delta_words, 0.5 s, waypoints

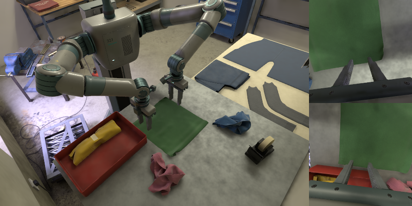R -92 828 618, -1 100 0, 70 1 -71, 51. L 77 828 785, 0 100 0, -70 0 71, 50. Base. Camera 887, -4 73 68, 100 5 0

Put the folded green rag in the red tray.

R right 13 down 7 near 12 tipaway 0 L right 12 down 7 near 12 tipaway 0 B500500500
